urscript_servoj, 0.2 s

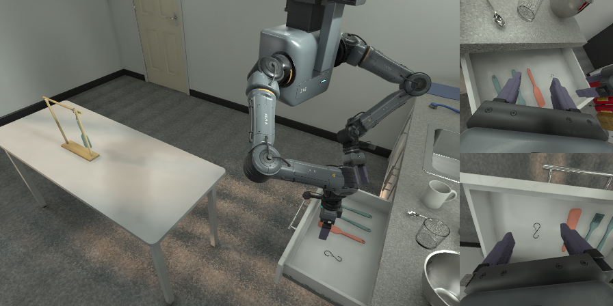R joints 55 45 -85 102 -73 -28 107, 394 -224 161, 1 0 -100, -55 83 -1, 94. L joints 75 24 -146 121 47 -64 -83, 382 37 231, 70 -36 -62, -21 -93 30, 60. Torso joints 588. Base. Camera 662 -939 1050, -60 51 -62, 65 76 1
servoj([0.9552, 0.7907, -1.4792, 1.7728, -1.2775, -0.4930, 1.8707]) # right
rq_move(0) # right
servoj([1.3049, 0.4252, -2.5510, 2.1122, 0.8210, -1.1109, -1.4454]) # left
rq_move(92) # left
set_torso([0.588])
set_base([0.000, 0.000, 0.0000])

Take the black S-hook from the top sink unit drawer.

servoj([0.9486, 0.7416, -1.4498, 1.6961, -1.2907, -0.4853, 2.1514]) # right
servoj([1.2648, 0.4852, -2.5666, 2.0974, 0.9089, -0.9685, -1.7942]) # left
set_base([0.000, 0.000, 0.0003])
